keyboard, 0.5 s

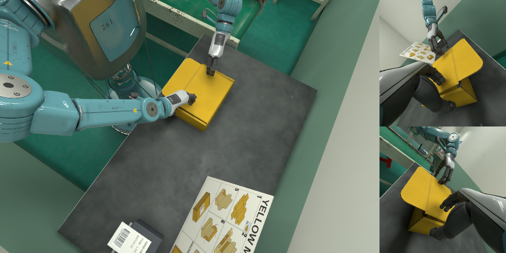R -7 674 311, 14 98 10, 78 -18 59, 56, tips 15 11 124, 21 81 126, 4 83 125. L 115 684 502, -4 98 -17, 22 18 96, 56, tips 15 -11 125, 21 -82 125, 4 -83 125. Base. Camera 1581, 4 94 33, 100 -4 0

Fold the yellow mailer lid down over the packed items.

R> d9 r31 w66 i6 e12 l13 z40 thumb 1 -19 -2 index 0 20 -2 middle 0 20 0 L> z35 thumb 0 13 0 index 0 -16 0 middle 0 -15 0
